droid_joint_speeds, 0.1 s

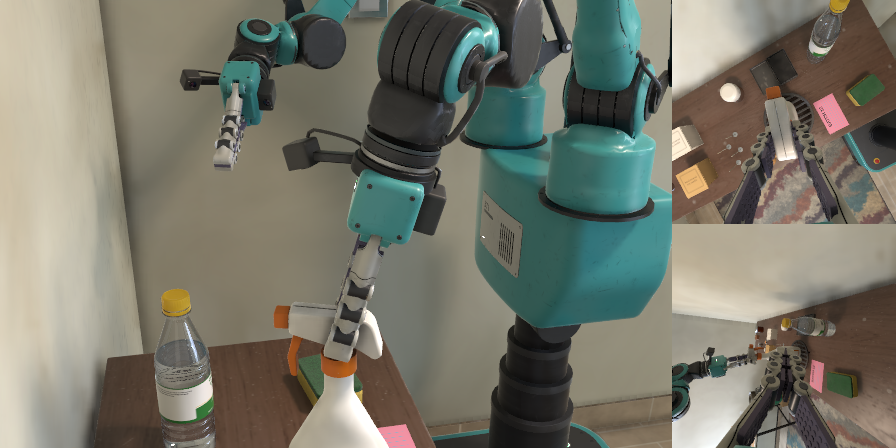R joints -17 33 137 60 59 16, 596 182 311, 27 87 -42, -12 -41 -91, 0. L joints 46 35 116 14 83 -63, 515 571 267, 25 -7 -97, -29 -96 -1, 23. Torso joints 214. Camera 631 1130 616, -18 -90 -39, -98 19 0

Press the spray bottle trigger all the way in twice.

[0.01, -0.02, 0.00, 0.01, 0.00, -0.01, 1.00, 0.00, -0.02, 0.00, 0.00, -0.01, 0.00, 1.00, 0.000]
